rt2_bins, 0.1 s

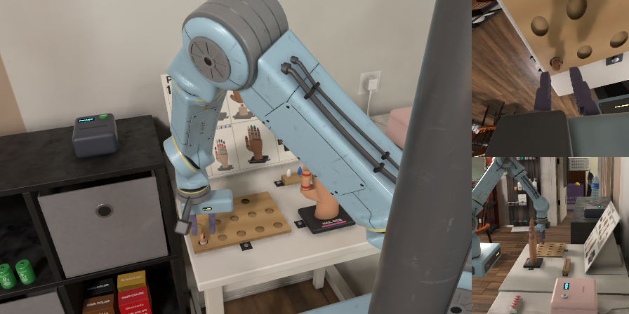R 427 273 49, 1 0 -100, -20 -98 -1, 26. Base. Camera -216 359 608, 83 -23 -51, -28 -96 -3

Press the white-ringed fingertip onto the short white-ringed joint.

0 128 127 122 128 128 127 163 128 128 128
